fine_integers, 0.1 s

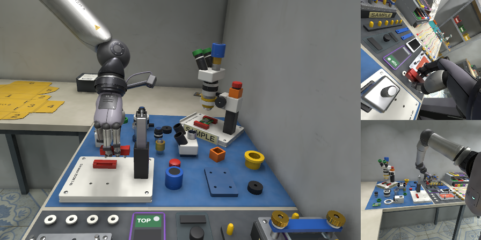R 257 -549 142, 0 0 -100, -95 -30 0, 14, tips 11 26 104, 20 53 105, 5 53 105, -9 36 47. Base. Camera -130 -769 413, 89 19 -42, 24 -97 7
25720,-54867,14208,-25337,18540,-63,1446,1137,2573,10425,1966,5261,10497,490,5298,10496,-854,3573,4709,0,0,0

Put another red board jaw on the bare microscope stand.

27167,-49989,9624,-25258,18627,-46,30,1229,3785,10088,1885,4668,10311,466,4723,10279,-852,3576,4701,19,-23,-1
